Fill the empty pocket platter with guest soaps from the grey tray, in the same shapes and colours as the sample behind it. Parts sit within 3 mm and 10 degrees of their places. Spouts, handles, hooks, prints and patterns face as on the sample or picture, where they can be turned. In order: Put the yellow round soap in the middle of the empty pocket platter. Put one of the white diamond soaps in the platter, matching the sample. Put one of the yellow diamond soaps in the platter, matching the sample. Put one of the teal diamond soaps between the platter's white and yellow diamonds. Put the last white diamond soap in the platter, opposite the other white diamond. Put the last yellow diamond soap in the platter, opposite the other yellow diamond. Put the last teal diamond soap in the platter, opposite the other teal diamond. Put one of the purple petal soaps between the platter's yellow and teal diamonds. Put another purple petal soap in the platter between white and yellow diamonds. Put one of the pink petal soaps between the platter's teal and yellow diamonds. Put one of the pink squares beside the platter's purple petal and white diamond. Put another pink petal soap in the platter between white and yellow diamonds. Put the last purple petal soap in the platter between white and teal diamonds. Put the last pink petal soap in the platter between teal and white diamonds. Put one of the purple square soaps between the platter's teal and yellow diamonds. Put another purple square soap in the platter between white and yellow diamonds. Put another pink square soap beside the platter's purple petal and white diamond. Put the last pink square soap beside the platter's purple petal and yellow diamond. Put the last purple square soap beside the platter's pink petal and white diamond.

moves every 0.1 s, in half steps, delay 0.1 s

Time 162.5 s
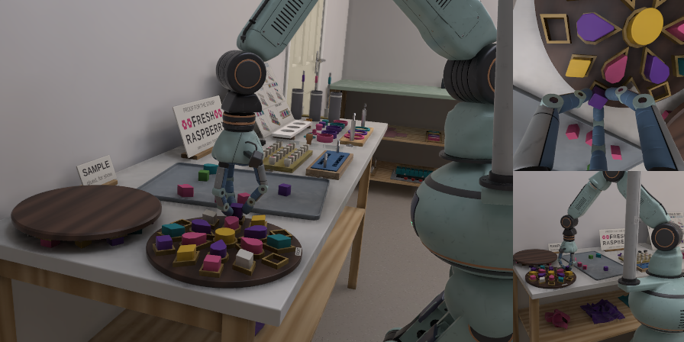C516 R495579472500600500401500514023t500481646i518510646m484509647e548451493

R500506500t500503499i495497498m505497498
Rt500501499i498499499m502499499
Rt500499500i501501500m499501500
Rt500497500i503502500m497502500
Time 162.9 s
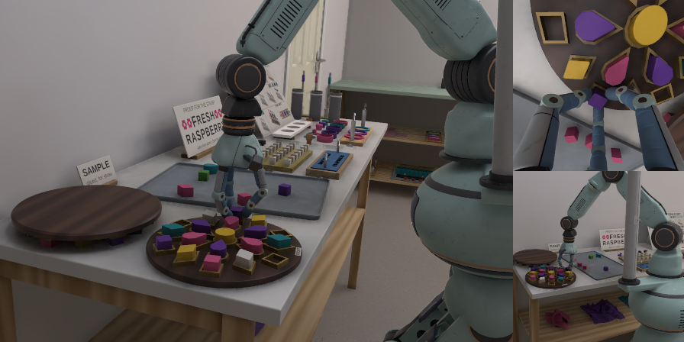C516 R494580472500600500401500514023t500480647i518510646m483509647e547452493

hold
hold
Rt500499500i499500500m498501500
Rt500499500i499500500
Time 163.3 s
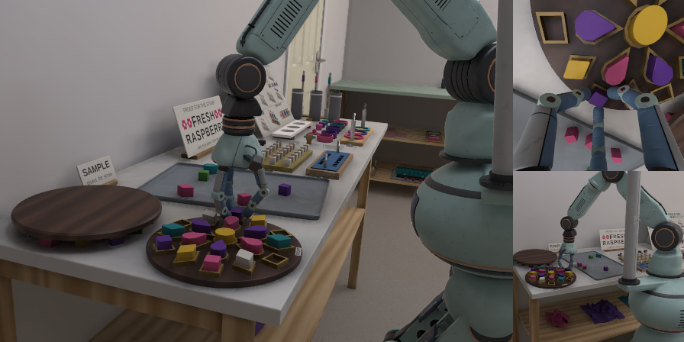C516 R494580472500600500401500514030t500477647i520512646m480512647e547452493

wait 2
R500488500i501500500
R500474500
R500466502500502500500
R500462508500506500500
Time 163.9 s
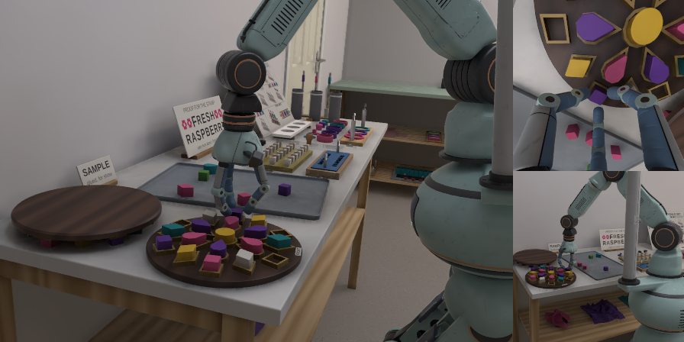C516 R494577472500600500401500514031t500477647i520512646m479512647e548450493

R503466524500510500500
R506472540500514500500t500499500m499500500
R510480559500516500500
R511488573500514500500
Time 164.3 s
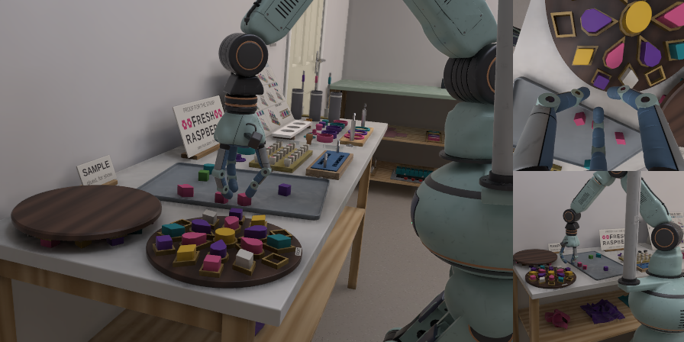C516 R495570477500600500402500521031t500476647i521512646m479512647e553445496

R510500580500514500500
R509510578500516500500
R509518567502516500500
R507522556502516500500
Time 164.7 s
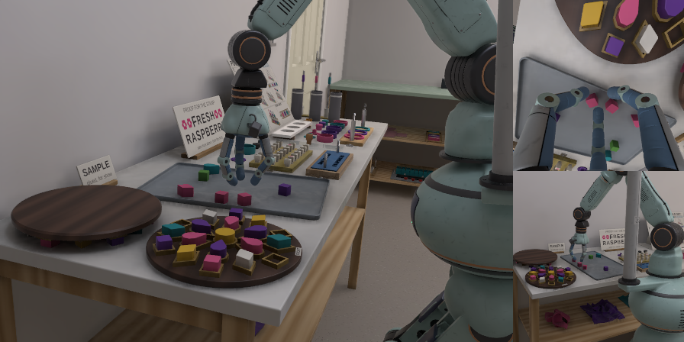C516 R497570493500600499405500532032t500476647i521512646m479512647e555443504

R506528540500514500500
R505530524500510500500
R502520512502506500500
hold
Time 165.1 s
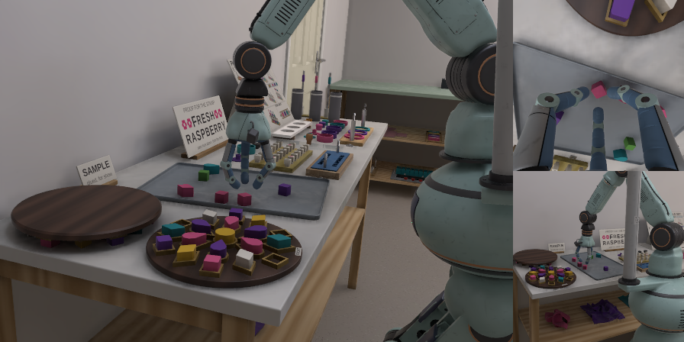C516 R498574502500600500409500540032t500476647i521512646m479512647e552445508

R500500500500500500500
hold
hold
R498510498
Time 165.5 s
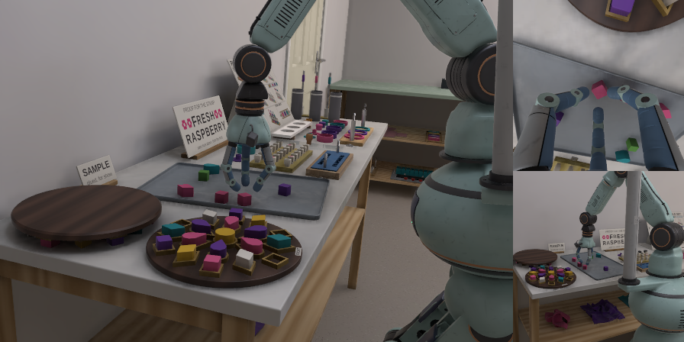C516 R499576503500600500409500542032t500476647i521512646m479512647e552445508

R498522498
R500528500
R500526500
R500518500
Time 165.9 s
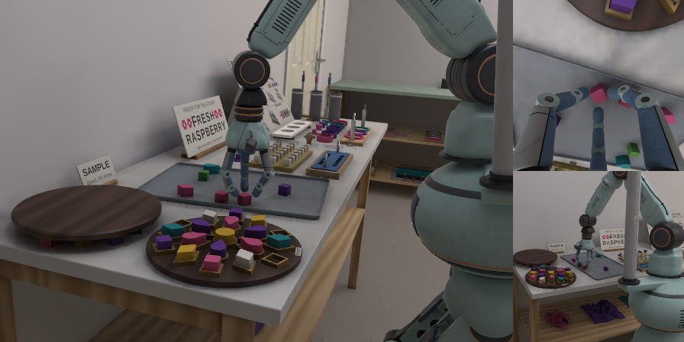C516 R498580503500600500409500542032t500476647i521512646m479512647e550448508

R500510500
R500504500
hold
Rt500505500i496498500m505497500
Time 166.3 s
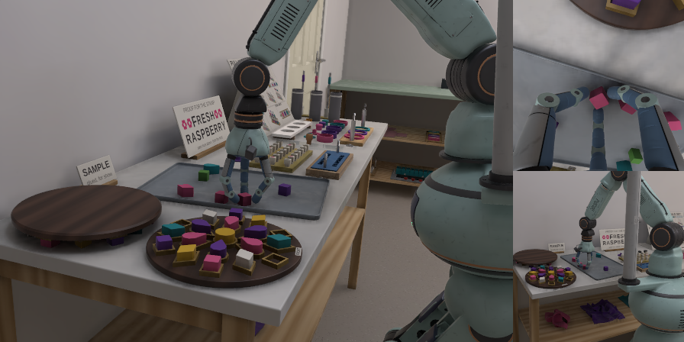C516 R498583503500600500409500542032t500476647i521512646m479512647e548449508

hold
Rt500505500i496498500m505497500
Ri496498500
Rt500503499i497498499m504498498
Rt500506497i493496496m509495495
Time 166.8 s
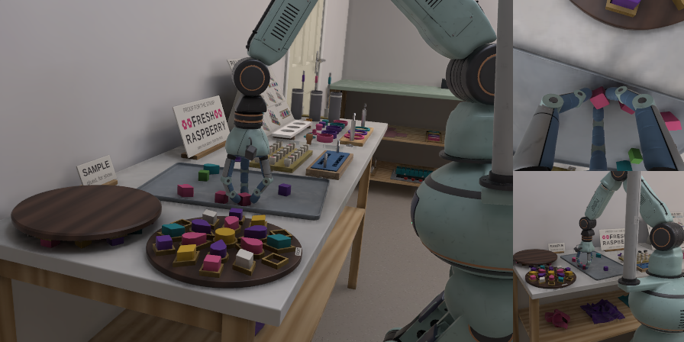C516 R498583503500600500409500542024t500480647i518510647m482510648e548449508

hold
Rm508496497
Ri494497497m507496497
hold
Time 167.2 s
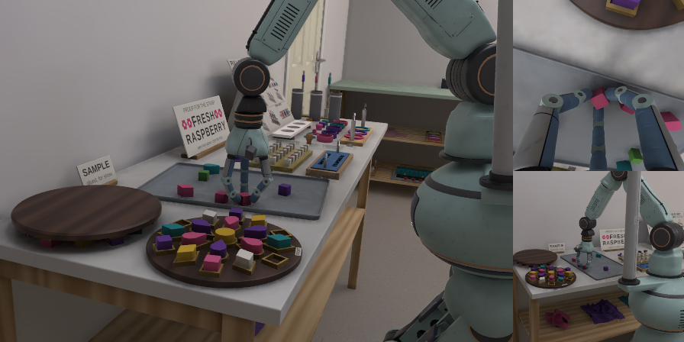C516 R498583503500600500409500542023t500481646i517510646m483510647e548449508

hold
R500488500
R500474500
R497462496
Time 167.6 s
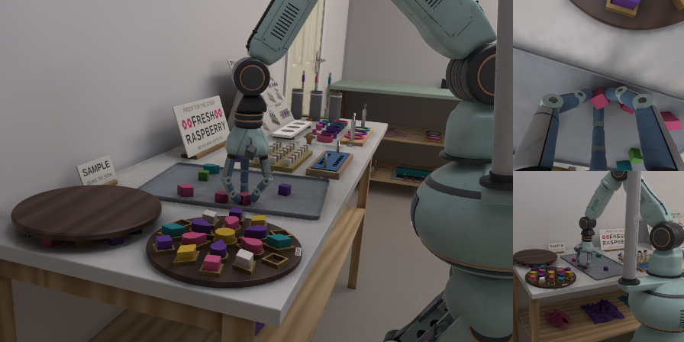C516 R498582503500600500409500542023t500481646i517510646m483510647e549449508

R494460491500496500500
R483462477500492500500
R471470459500488500500
R459478439500486500500
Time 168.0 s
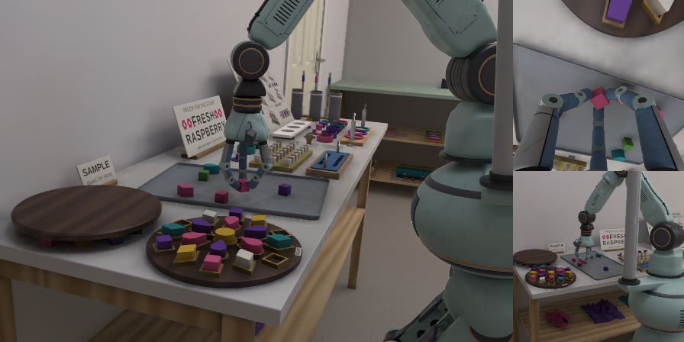C516 R497574502500600500408500540023t500481646i517510646m483510647e552445507

R449484427500486500500
R443492420500488500500
R442498414500488500500
R442504414500486500500
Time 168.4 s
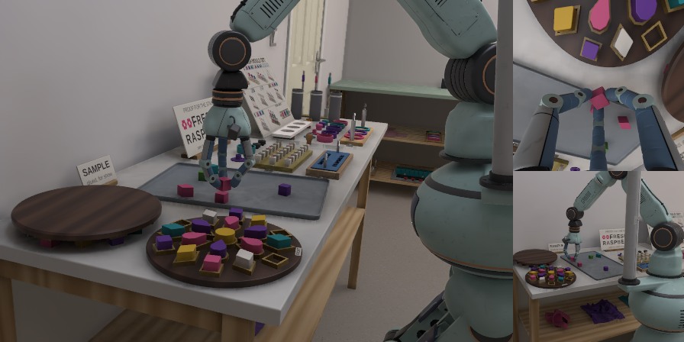C516 R486570486500600500405500530023t500481646i517510646m483510647e549449500

R445508419498486500500
R454512432498486500500
R462514444498486500500
R474514460500488500500
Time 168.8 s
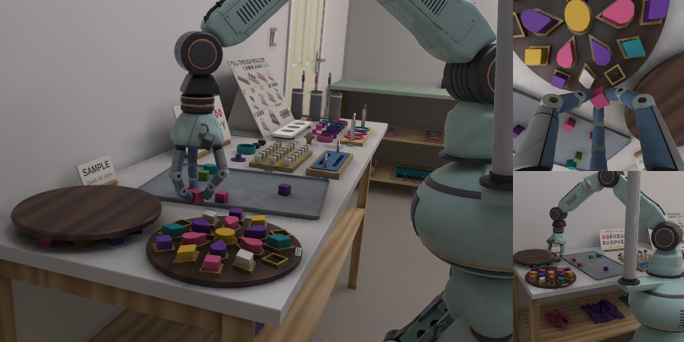C516 R475571468501600500402500520023t500481646i517510646m483510647e542458491

R483514477500490502500m507494497
R492510489
hold
hold
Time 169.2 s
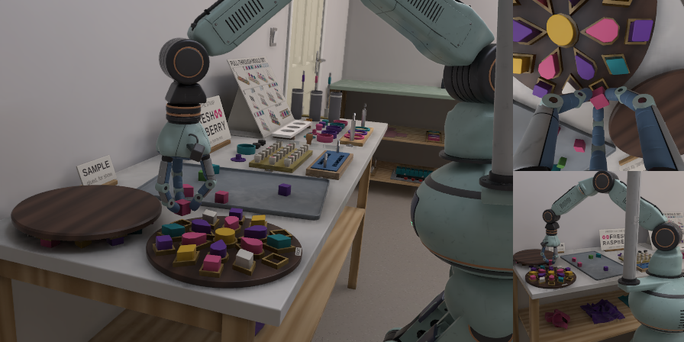C516 R471574462500600501401500513023t500481646i517510646m483509647e539464487

hold
R500508502498498500500
R500516502
R500518502500498500500
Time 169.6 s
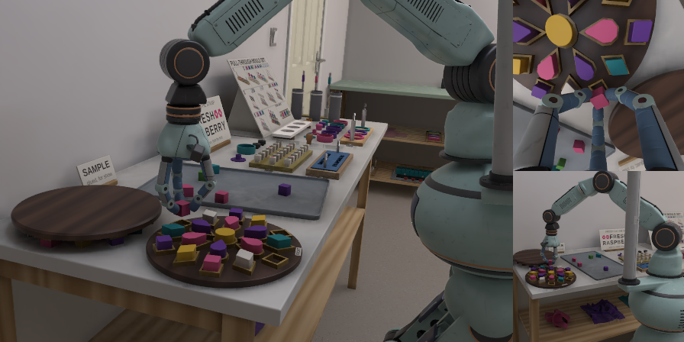C516 R471575462500600500401500512023t500481646i517510646m483509647e539464487

R500516502
R500514502500498500500
R500512500
R500510500
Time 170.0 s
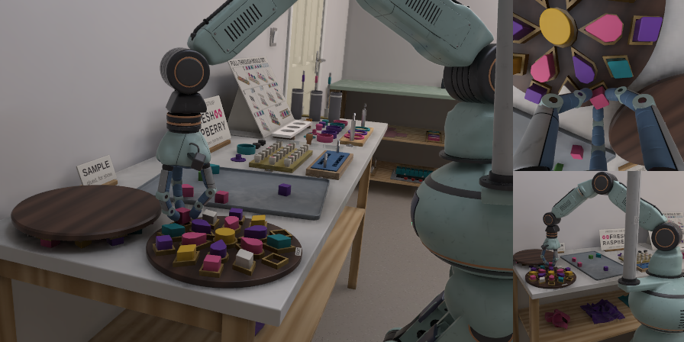C516 R471578462500600500401500511023t500481646i517510646m483509647e538466487

R500506500t500504498i496498498m506496497
Rt500501499i499499499m502499499
R500500500t500499500i501501500m499501500
Rt500497500i503502500m497502500
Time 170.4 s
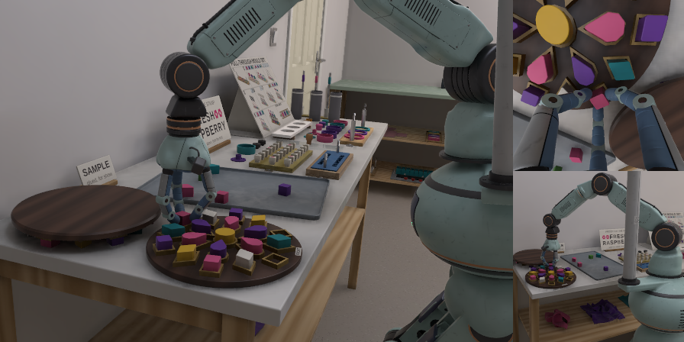C516 R471579462500600500401500511023t500480646i517510646m483509647e537466487

hold
hold
Ri500500501m498501500
hold
Rm500500499
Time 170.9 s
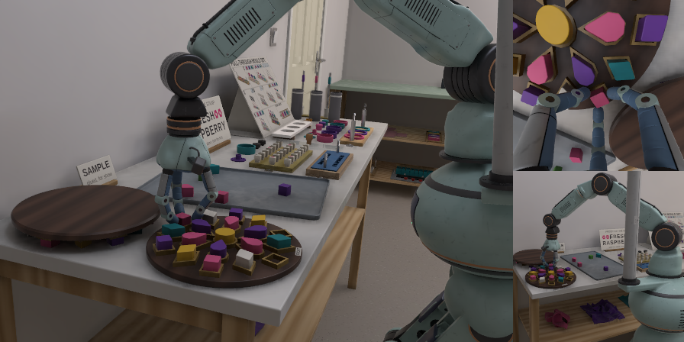C516 R471580462500600500401500511030t500477646i520512647m479512647e537466487

Ri501500500
Rt500499500i501500500
R500498500
R500488500
R500476500
R500468502500502500500
R502464508500504500500
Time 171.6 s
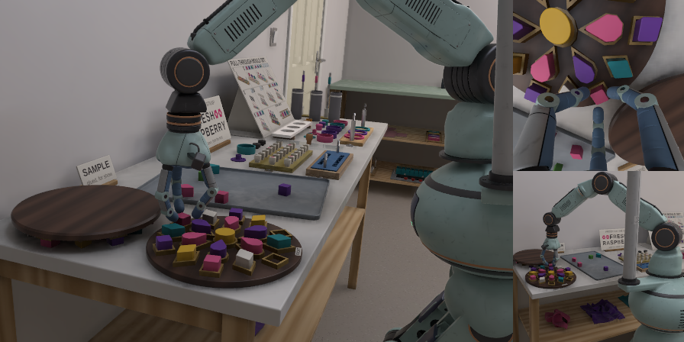C516 R471578462500600500401500511031t500476646i520511647m480511646e538465487

R507466525500508500500
R515472544502512500500i501501500m499501501
R523478563500514500500
R527486576500516498500t500499500
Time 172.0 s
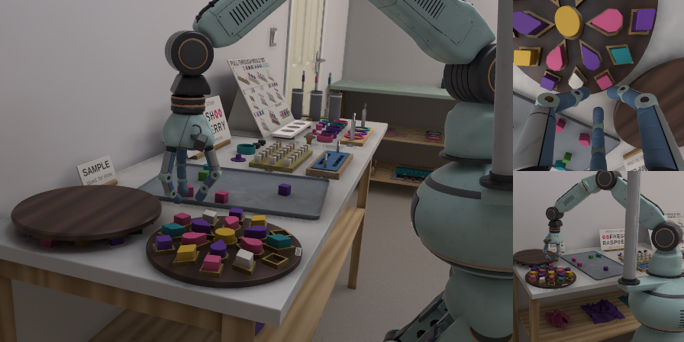C516 R472571466500600500401500515031t500476646i521511647m480511646e541459490

R529494586500516498500
R530500588500514500500
R531506586502514500500
R529510582502514500500
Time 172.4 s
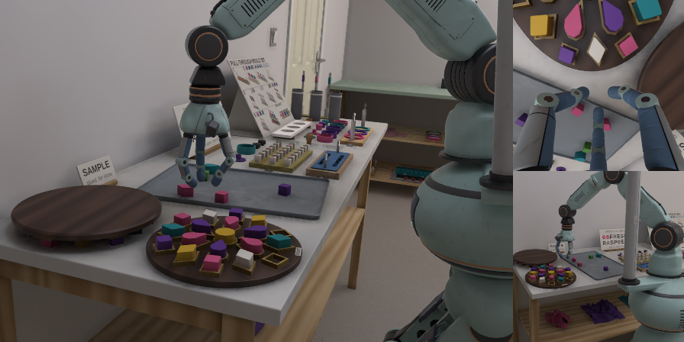C516 R478568483500600499404500526033t500475646i521512647m479512647e546452500

R524518571500514500500
R520524559500514500500
R514530542502514498500
R509528525502510500500
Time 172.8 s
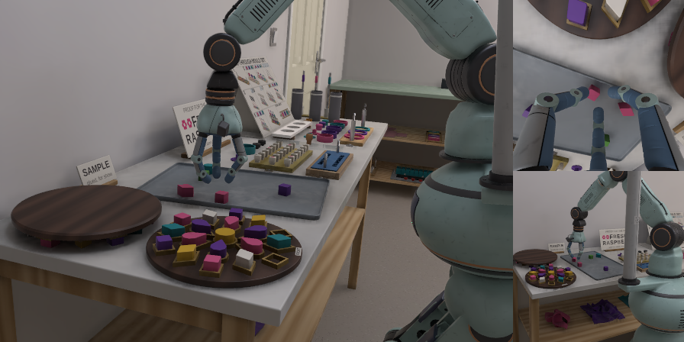C516 R484572501500600499407500538033t500475646i521512647m479512647e547450507

R504518511500506500500
R500506502500502500500
hold
hold
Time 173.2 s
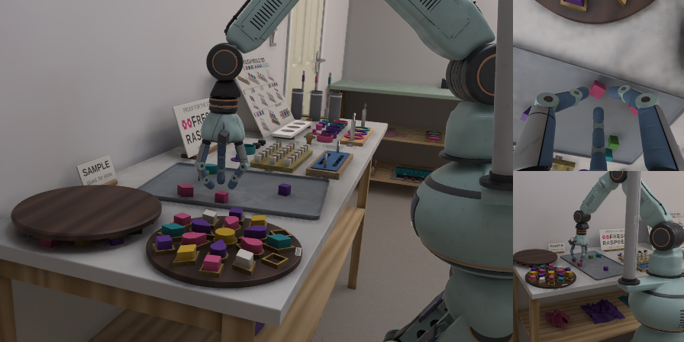C516 R485576504500600500409500542033t500475646i521512647m479512647e546452509

hold
R502510500
R502522500
R500528500
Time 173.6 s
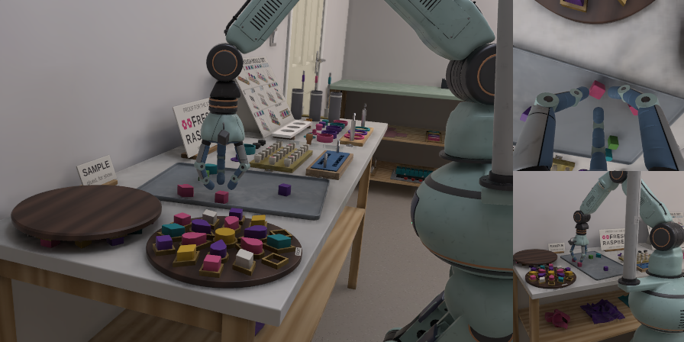C516 R485577504500600500409500542033t500475646i521512647m479512647e546452509

R500526500
R500518500
R500510502
hold
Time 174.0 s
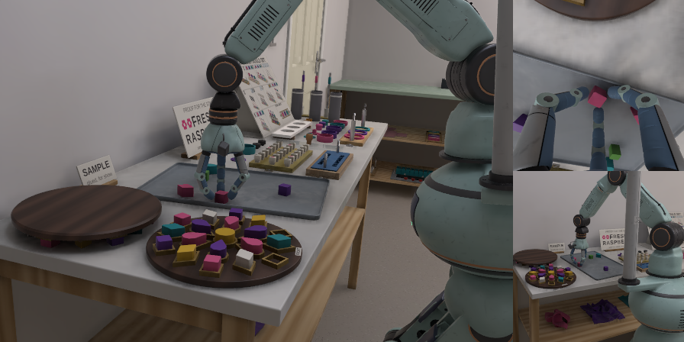C516 R485582504500600500409500542033t500475646i521512647m479512647e543455509

R500502500
Rt500504501i495497500m505497500
hold
Rt500505500i495497500m505497500
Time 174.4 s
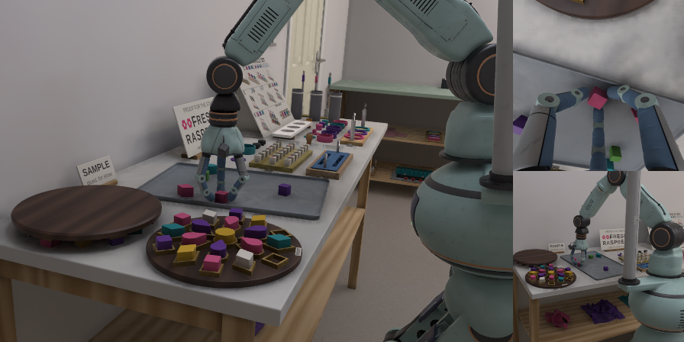C516 R485583504500600500409500542029t500477647i519511647m481511647e543455509

Rt500506500i495497500m506497500
Rt500503499i497499499m503498499
Rt500505497i493496496m507496496
Rt500506497i491495495m509495495
R500500500i492496496
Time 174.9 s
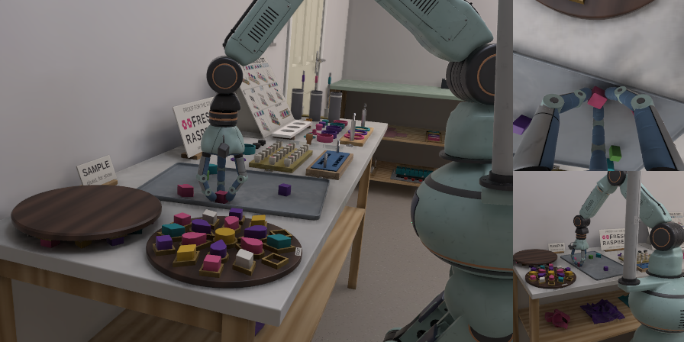C516 R485582504500600500409500542023t500480647i517510647m483510648e543455509

Rm508496496
hold
hold
R500486500
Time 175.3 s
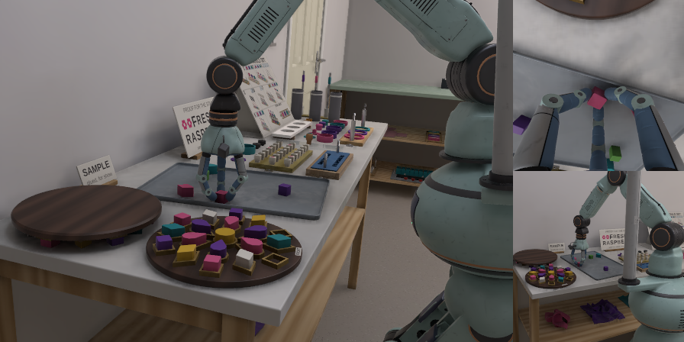C516 R485583504500600500409500542023t500480647i517509647m483509647e543455509

R500472500
R502464498500502500500
R504460491500508500500
R514462477500516500500
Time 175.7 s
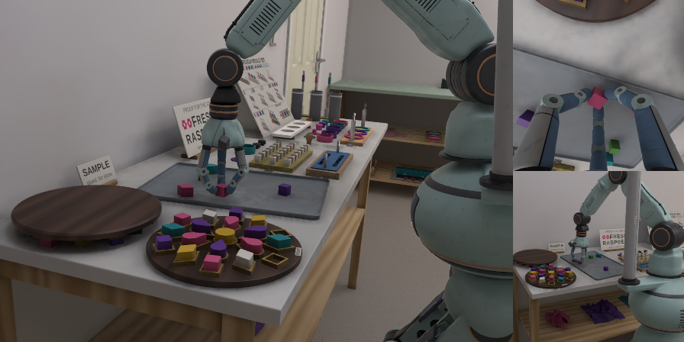C516 R485578504500600500410500543023t500480647i517509647m483509647e545452509

R525468460500524500500
R537478442500528500500
R545484428500528498500
R548490421500528498500
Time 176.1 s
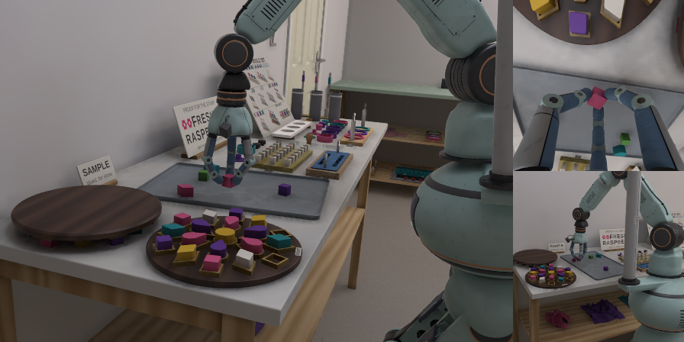C516 R491571496499600500418500557023t500480647i517509647m483509647e551446505

R551494417500528500500
R553498416500528500500
R553502418500528498500
R551504418500530498500
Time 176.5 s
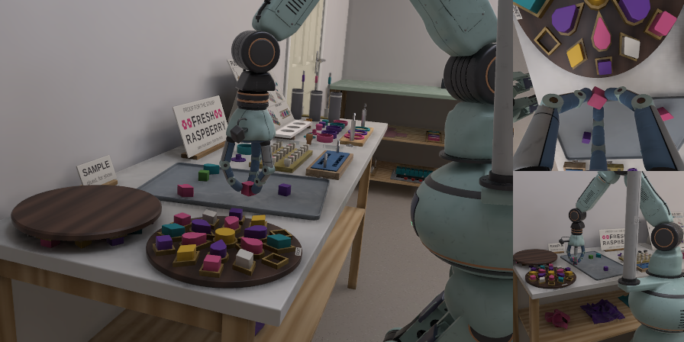C516 R502569479500600500431499573023t500480647i517509647m483509647e556442497

R548506423500528500500
R542510435500528500500
R534514446498528500500
R523514463498524500500
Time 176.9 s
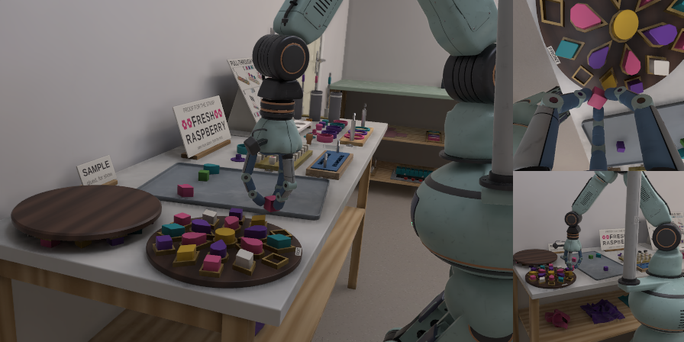C516 R512571462500600501448499586023t500480647i517509647m483509647e559441489

R516514476500520498500
R506510491500512498500
hold
R500500500
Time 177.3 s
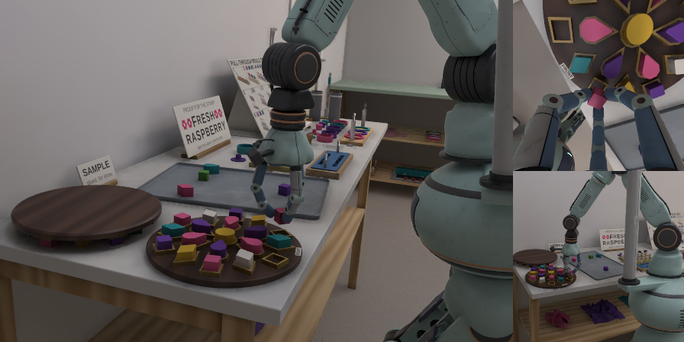C516 R516574456500600501461500592023t500480647i517509647m483509647e559442486

hold
hold
R498508500
R498516500
R500522500
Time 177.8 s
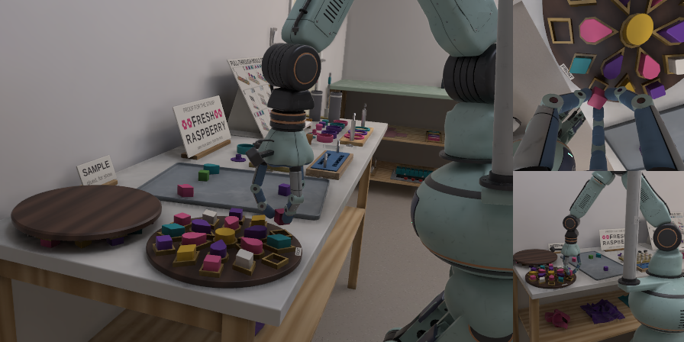C516 R516574456500600500461500592023t500480647i517509647m483509647e558442486

R500520500
R500518500
R500512500
R500508500
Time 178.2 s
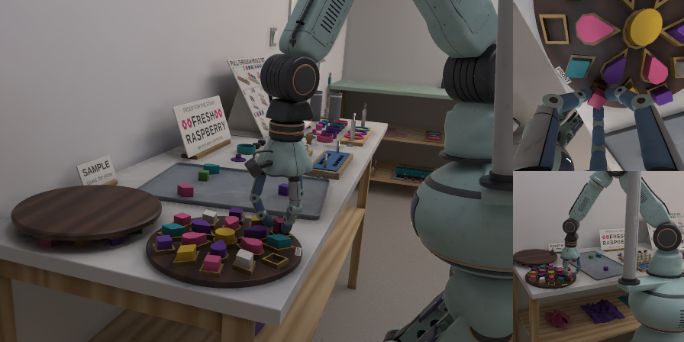C516 R515579456501600500461500592023t500480647i517509647m483509647e556445484

R500506500t500504498i494497497m506497497
Rt500501499i498499499m502499499
Rt500499500i501501500m499501500
Rt500497500i503502500m497502500
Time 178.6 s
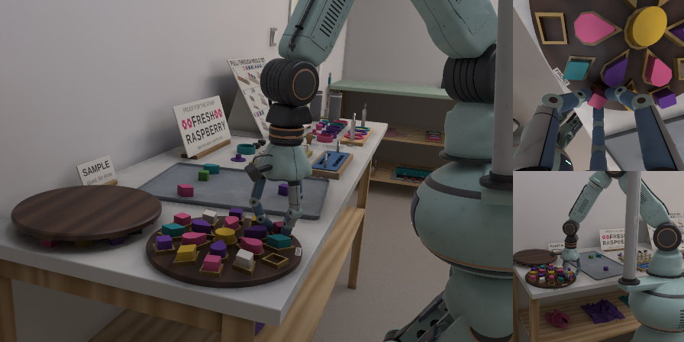C516 R515580456500600500461500592023t500480647i517510647m483510647e555446484

Rt500496500i503502500m497502500
Rt500497500
Rt500499500
hold
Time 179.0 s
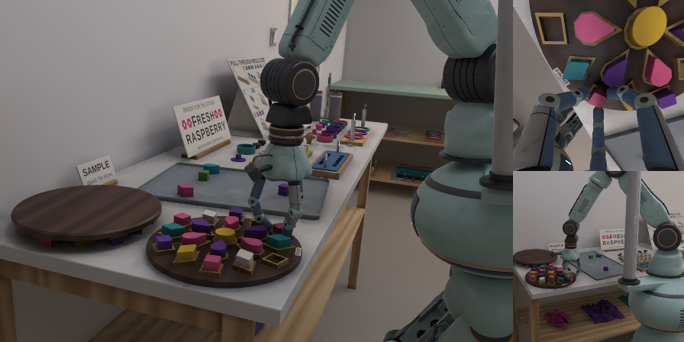C516 R515580456500600500461500592030t500476647i520511647m480511647e555446484

hold
R500488500
R500476500
R500466502
R502464508
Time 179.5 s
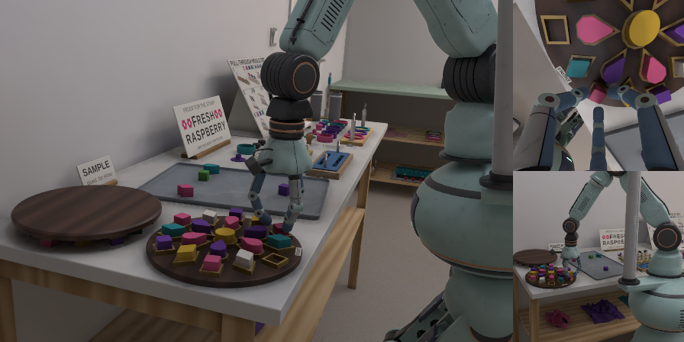C516 R515576456500600500462500592031t500476647i521512647m480512647e557444485

R503466526500498500500
R503472546500496500500t500499500m499501500
R503478569
R507486584500496500500
